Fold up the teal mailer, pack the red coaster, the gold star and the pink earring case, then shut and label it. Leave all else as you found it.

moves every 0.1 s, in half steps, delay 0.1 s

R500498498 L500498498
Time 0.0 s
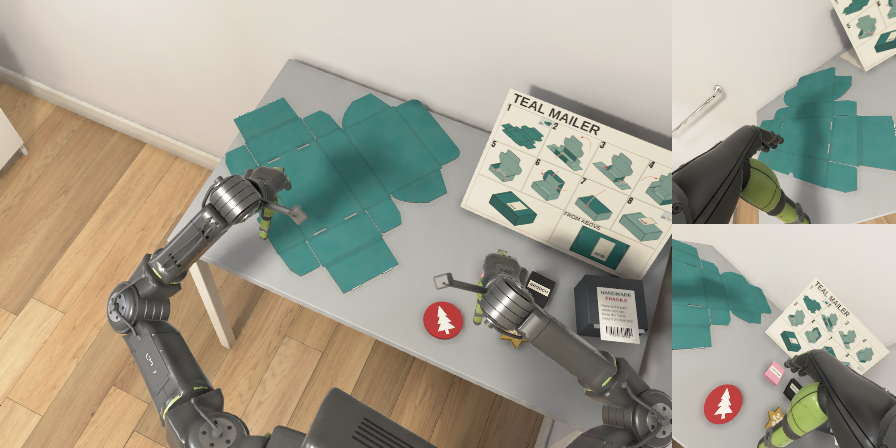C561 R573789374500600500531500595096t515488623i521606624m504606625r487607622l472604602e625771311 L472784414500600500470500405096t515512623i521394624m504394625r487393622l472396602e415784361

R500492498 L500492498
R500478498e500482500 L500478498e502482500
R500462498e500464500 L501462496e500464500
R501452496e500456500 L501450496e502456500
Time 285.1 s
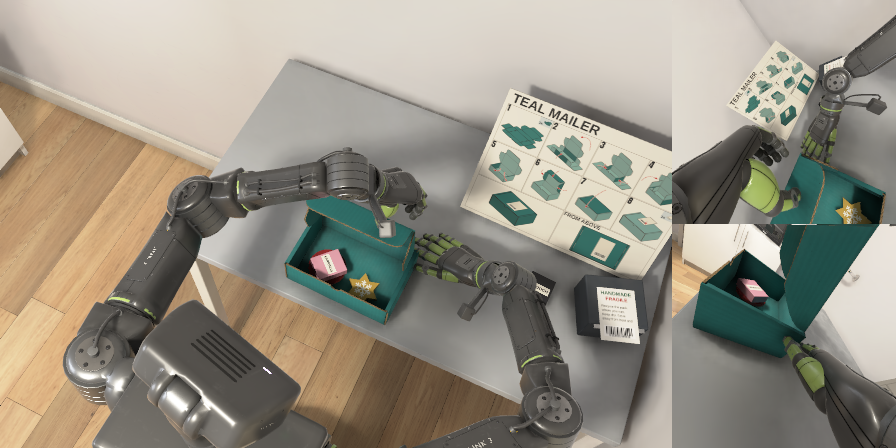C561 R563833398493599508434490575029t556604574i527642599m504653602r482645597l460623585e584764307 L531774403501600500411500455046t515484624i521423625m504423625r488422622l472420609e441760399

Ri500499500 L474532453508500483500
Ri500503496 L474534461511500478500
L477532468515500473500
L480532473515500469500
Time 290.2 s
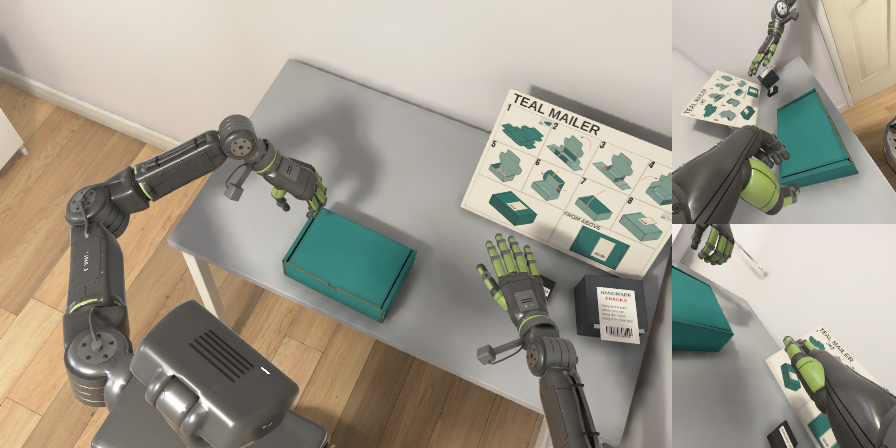C561 R586802378503589545484456589030t555604574i527643597m504653602r482645597l460623585e589753262 L482797425503600500403503525035t515478624i521428625m504428625r488426622l472425609e394769401

R510486484512520503500
R510486482512518503500 L498498500500500502500
R513488480514518501500
R513488480514520501500
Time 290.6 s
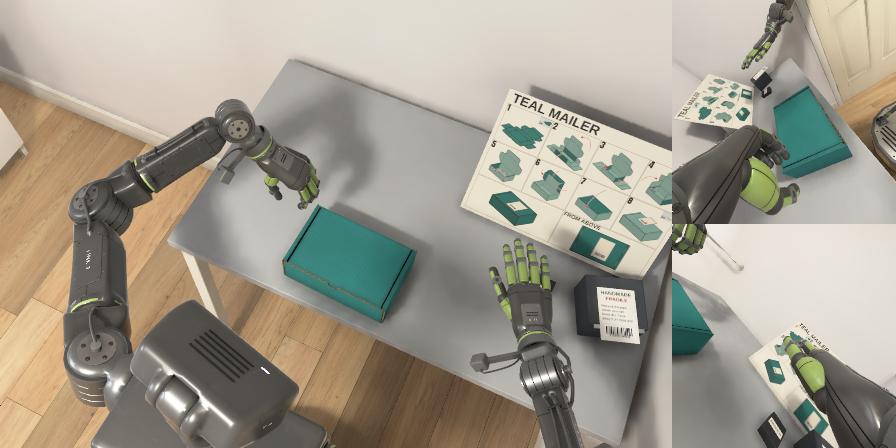C561 R589799375509585552498448585030t555604574i527643597m504653602r482645597l460623585e588755255 L479796428500600499405501531035t515478624i521428625m504428625r488426622l472425609e396767402

R513484480514522501500
R517480479516526502500
R520480476520528503500
R520480474522530503500
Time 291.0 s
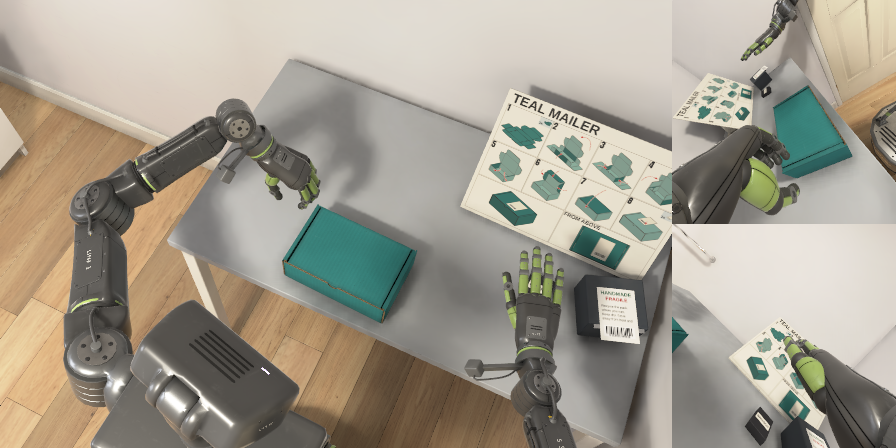C561 R593796370518579559513439578030t555604574i527643597m504653602r482645597l460623585e586755249 L479796428500600499405500531035t515478624i521428625m504428625r488426622l472425609e396767402

R518480477520528503500
R509486486512518503500
R501494494504506501500
R498498500
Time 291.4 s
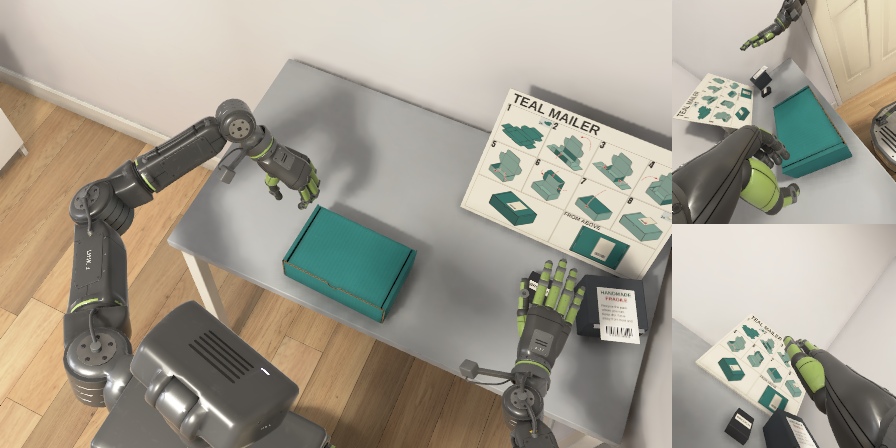C561 R597793366528571565528430565030t555604574i526643597m504653602r482645597l460623585e584755246 L479796428500600499405500530035t515478624i521428625m504428625r488426622l472425609e396767402

hold
hold
hold
R497494497
hold
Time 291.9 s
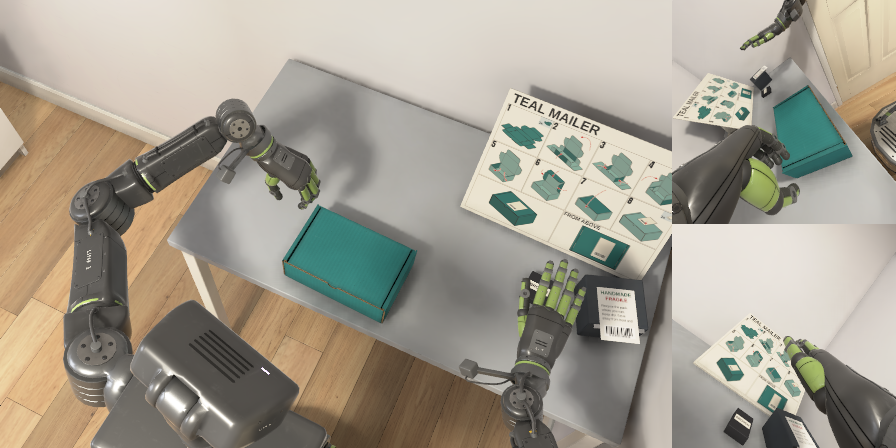C561 R597793366528571565528430565030t555604574i526643597m504653602r482645597l460623585e584755246 L479796428500600499405500531035t515478624i521428625m504428625r488426622l472425609e396767402

hold
R498496500
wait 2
Rt503498501i500499502m500500501
Rt519481512i498491511m500493507r500498503
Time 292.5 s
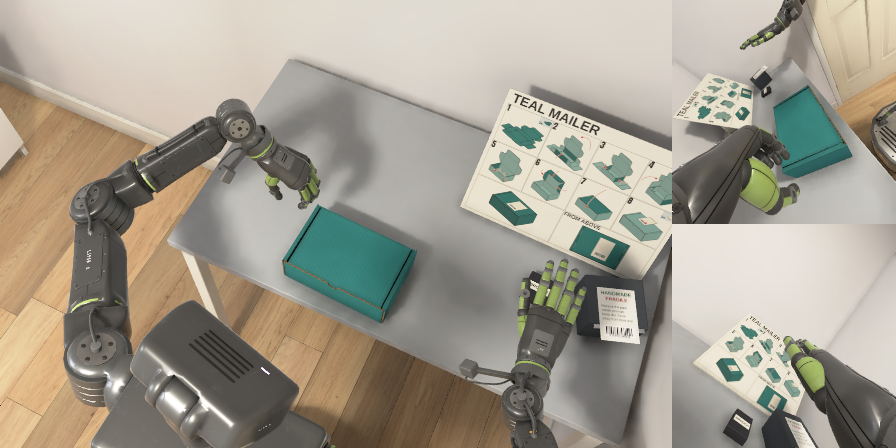C561 R597792366528571565528430565030t555604574i526643597m504653602r482645597l460623585e584754246 L479796428500600499405500530035t515478624i521428625m504428625r488426622l472425609e396767402

Rt522453530i496479519m500479517r502489511l502497504
Rt500424544i495470522m500465520r504475519l506491510
Rt457410540i496472517m499465515r504473518l508489511
Rt445428522m499476508r503476513l509488511
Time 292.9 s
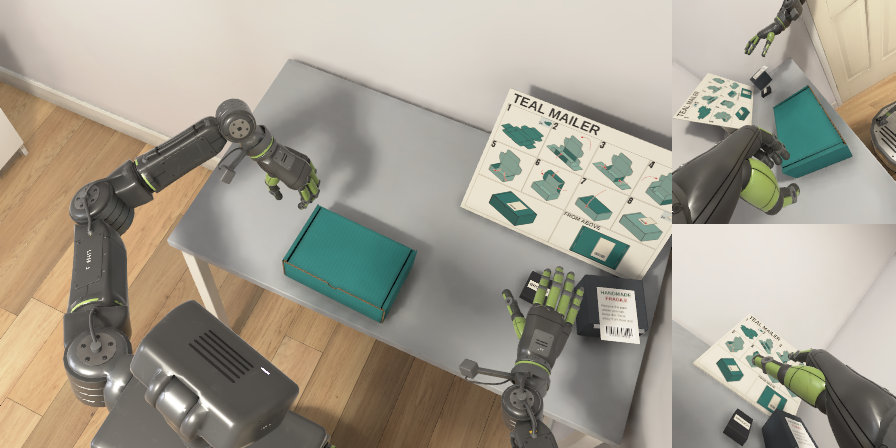C561 R597792366528571565528430565059t572547611i522616620m505626621r485628612l464617592e584754246 L479796428500600499405500530035t515478624i521428625m504428625r488426622l472425609e396767402

Rt456462506i500495502m500486503r502484507
Rt481480497m500494501r501491503l503494504
Rt490492497l502497502
R506502493503500497500t494510500i500488502m500487500r500487500l502490505
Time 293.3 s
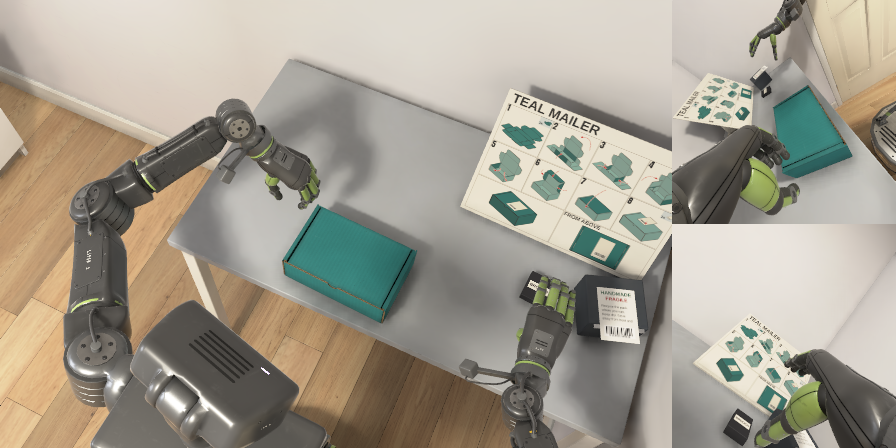C561 R597792366528571565528430565096t520491624i521606624m504607626r488607622l471604602e584754246 L479796428500600499405500530035t515478624i521428625m504428625r488426622l472425609e396767402

R520508486504502493500t496513501i500484502l501490505
R529510480504504491500t498513501i500486501m500489500r500489500l500489505
R532512477504502491500i500490499m500489499r500488500l500487502
R532512477504502491500i500491499m500489499r500488500l500488501
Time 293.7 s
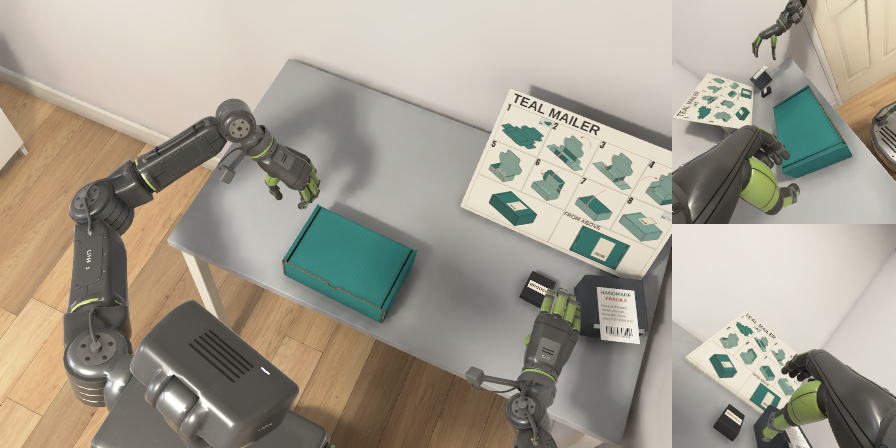C561 R602794363533568566525426563074t515503627i521590626m504594626r488594622l472591609e584754244 L479796428500600499405500530035t515478624i521428625m504428625r488426622l472425609e396767402

R532512479505504489500t500502498i500490500m500488500r500488500l500489500
R532512479507504489500t500508499i500488500m500488500r500488500l500490500
R532512479506502491500t500511500i500488500m500488500r500488500l500490500
R532512479504502491500t500512500i500488500m500488500r500488500l500496500
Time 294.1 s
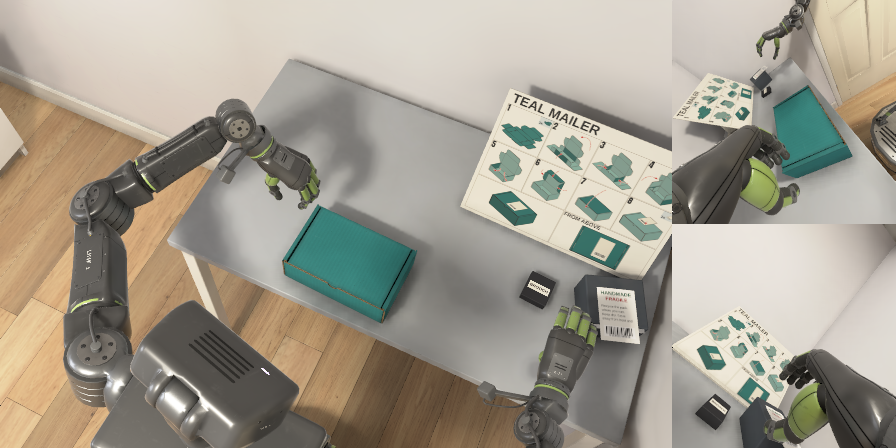C561 R610797358539562568521422559054t515509624i521577625m504578625r488578622l473575609e583754243 L479796428500600499405500530035t515478624i521428625m504428625r488426622l472425609e396767402

R532512477505504489500t500511500i500495500m500495500r500495500l500497500
R532512477505504489500t500511500i500496500m500495500r500495500
R532512479505502489500t500502500i500497500m500499500
R532512479504502491500t501512497i500491498m500494499
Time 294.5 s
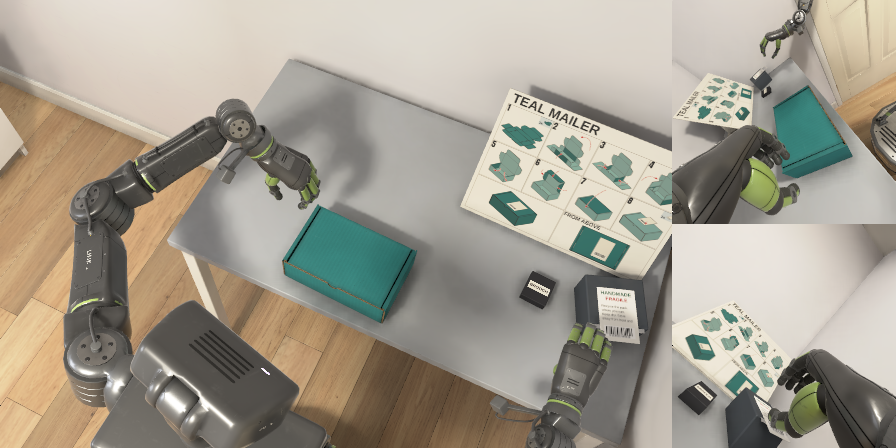C561 R618800353545557569516419556032t515522624i521568625m504569625r488569622l472571610e583754242 L479796428500600499405500530035t515478624i521428625m504428625r488426622l472425609e396767402

R532512479504504491500t500504499i500498499m500499500
R532512479507504489500t501515497i500494498m500497499
R532512479507504489500t500498501i500505501m500501500
R533514481504504491500t500503500i500500501m500499500
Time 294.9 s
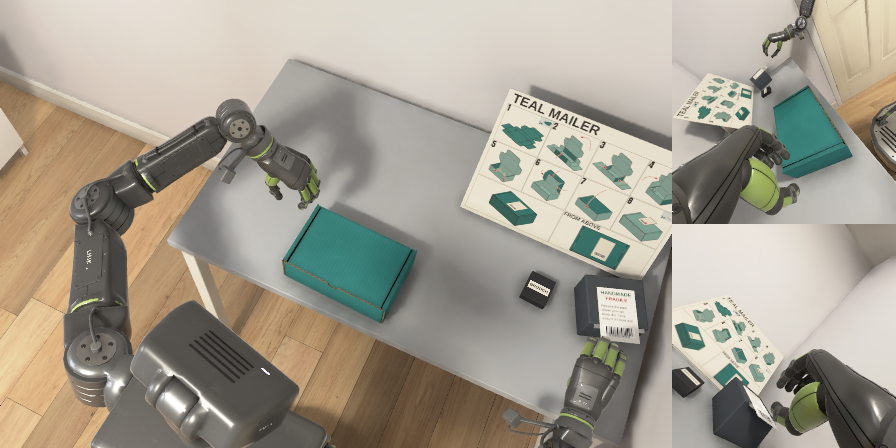C561 R626803349551550570511416553018t516532622i521562624m504566624r488568622l473570610e583755244 L479796428500600499405500530035t515478624i521428625m504428625r488426622l472425609e396767402

R532516485504502491500t499494502i500505502m500501501
R528520492504502493500
R527522500503502495500
R521524507501502494500
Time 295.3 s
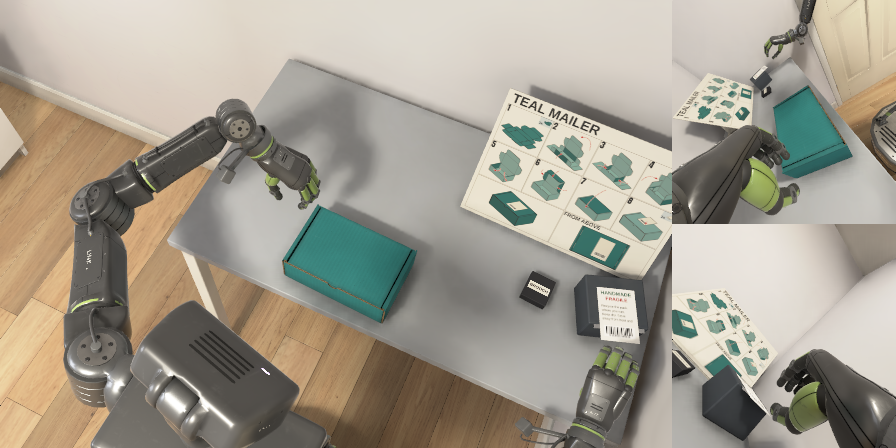C561 R633808346555545571506414550025t515527624i521567626m504567625r488568622l473570610e585757247 L479796428500600499405500530035t515478624i521428625m504428625r488426622l472425609e396767402

R516526512t500499500
R511524517
R510524519
R507518514
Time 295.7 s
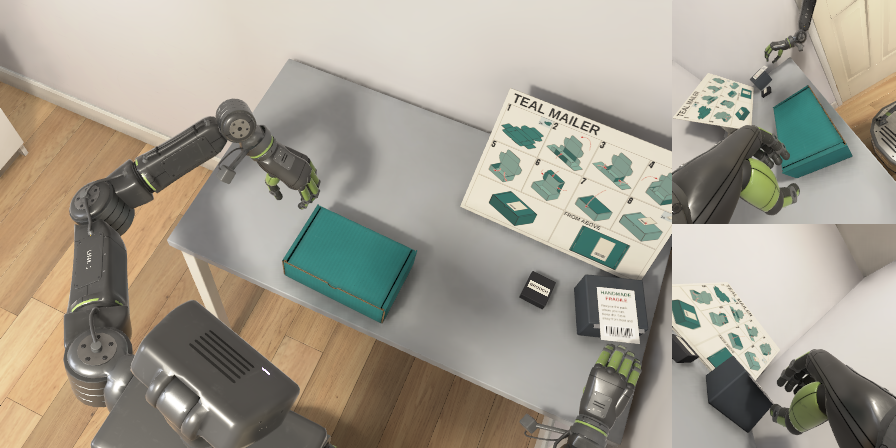C561 R637814350556543570505413550026t515526624i521567626m504567625r488568622l473570610e586762253 L479796428500600499405500530035t515478624i521428625m504428625r488426622l472425609e396767402

hold
hold
R496496499
hold
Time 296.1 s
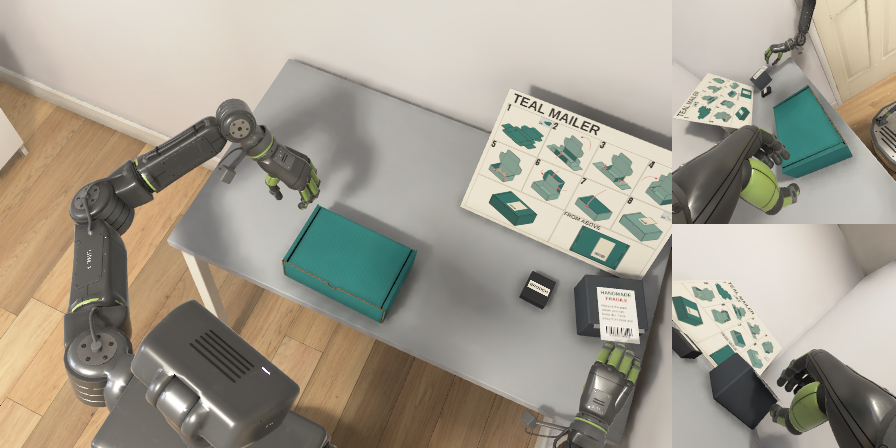C561 R638816351556544570505413550026t515526624i521567626m504567625r488568622l473570610e587764256 L479796428500600499405500530035t515478624i521428625m504428625r488426622l472425609e396767402

R504498509
R515500526
R519500535
R517498533
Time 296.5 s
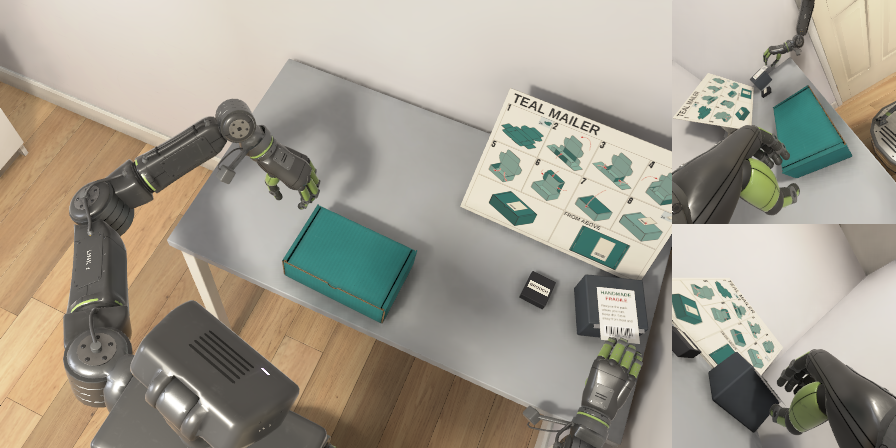C561 R640816355556544570505413550026t515526624i521567626m504567625r488568622l473570610e587766258 L479796428500600499405500530035t515478624i521428625m504428625r488426622l472425609e396767402

R515496526
R513496524 L497498497
R508496518
hold
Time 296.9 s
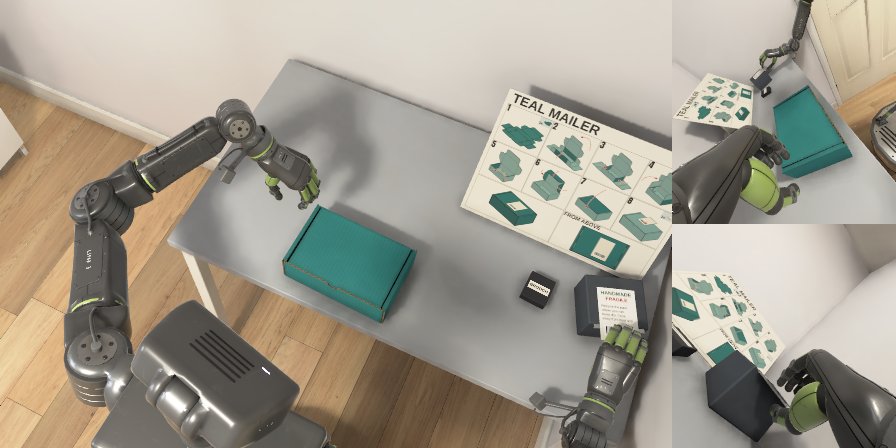C561 R644816361556544570505413550026t515526624i521567626m504567625r488568622l473570610e588769264 L479796428500600499405500531035t515478624i521428625m504428625r488426622l472425609e396767402

hold
hold
Rt500505500i500493499m500495500r500495500l500495500
R498496500
Rt500505500i500494500m500495500r500495500l500495500
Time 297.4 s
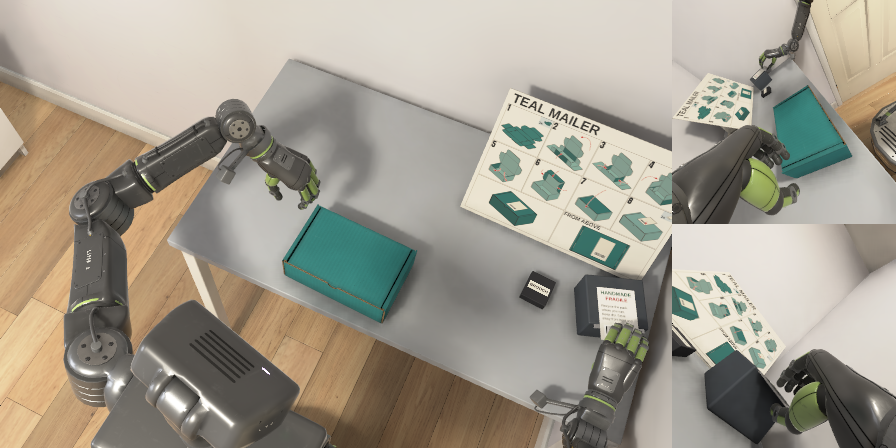C561 R644816361556544570505413550021t515528624i521564625m504565625r488565622l472568610e588769265 L479796428500600499405500530035t515478624i521428625m504428625r488426622l472425609e396767402

Rt500504500i500496500m500495500r500495500l500494500
Rt500504500i500496500m500495500r500495500l500494500
Rt500504500i500494500m500495500r500495500l500494500
Rt500504500i500495500m500495500r500494500l500494500
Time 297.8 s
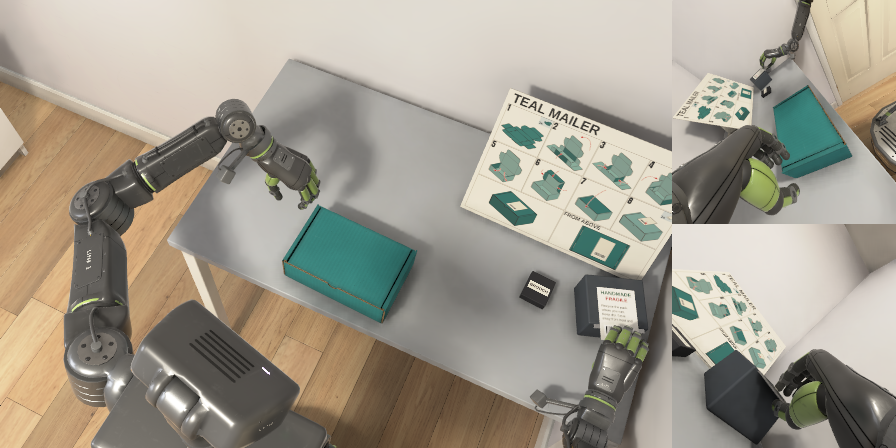C561 R644816361556544570505413550010t515534624i521558625m504558625r488559622l472561610e588769265 L479796428500600499405500530035t515478624i521428625m504428625r488426622l472425609e396767402

Rt500504500i500499500m500495500r500495500l500494500
Rt500504500i500501499m500495500r500494500l500495500
Rt500505500m500496500
Rt500501499i500497499m500500499r500495500l501496500
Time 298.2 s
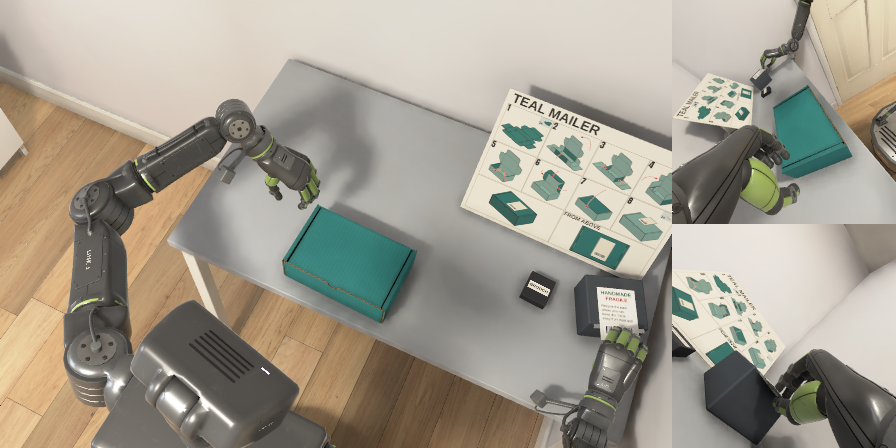C561 R644816361556544570505413550002t515538625i521557625m504553626r488552622l472554610e588769265 L479796428500600499405500530035t515478624i521428625m504428625r488426622l472425609e396767402

Rt500505498i499494499m500499499
Rt501509496i499492498m500498498
Rt501510497i499492498
Rt501509497m500497499
